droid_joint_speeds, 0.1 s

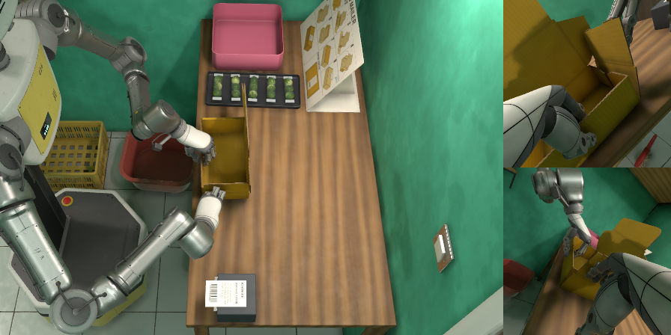R joints 35 55 -48 110 93 -43 -40, 564 -140 889, 6 29 -95, 18 94 30, 102, tips 9 -8 134, 25 110 135, 6 111 136, -12 112 131. L joints 24 30 -61 119 -3 -82 66, 526 69 846, 9 -1 -100, -99 14 -9, 0, tips 17 -42 133, 23 -56 134, 6 -53 134, -11 -51 130. Torso joints 784. Base. Camera 668 -899 2418, 1 52 -85, 100 4 4

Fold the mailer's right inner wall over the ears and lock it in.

[0.08, -0.11, 0.08, -0.21, 0.31, -0.15, -0.30, 0.18, 0.013, 0.032, -0.003, -0.001, -0.034, -0.007, 0.000, -0.036, 0.000, 0.000, -0.037, 0.000, 0.00, 0.00, 0.00, 0.00, 0.00, 0.00, 0.00, 0.99, 0.000, 0.000, 0.000, 0.000, 0.000, 0.000, 0.000, 0.000, 0.000, 0.000, 0.000, 0.000, 0.000, 0.000, 0.000, 0.00]
